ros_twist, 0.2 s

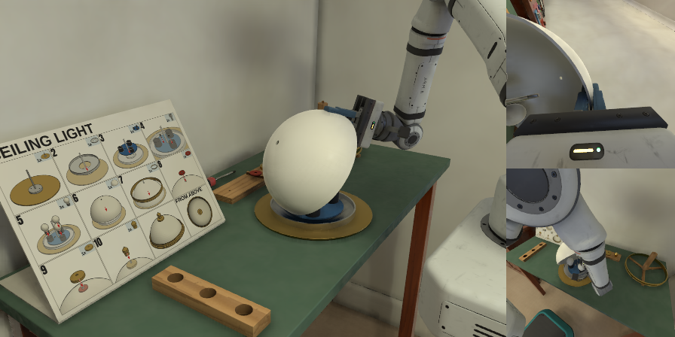R 510 -116 236, 43 85 30, -14 -27 95, 7. Base. Camera -10 744 497, 61 -70 -37, -76 -65 -1

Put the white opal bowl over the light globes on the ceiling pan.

twist: {linear: {x: -0.021, y: -0.046, z: -0.035}, angular: {x: -0.11, y: 0.06, z: -0.04}}
gripper: {position: 0.022}
cmd_vel: {linear: {x: 0.000, y: 0.000}, angular: {z: 0.00}}
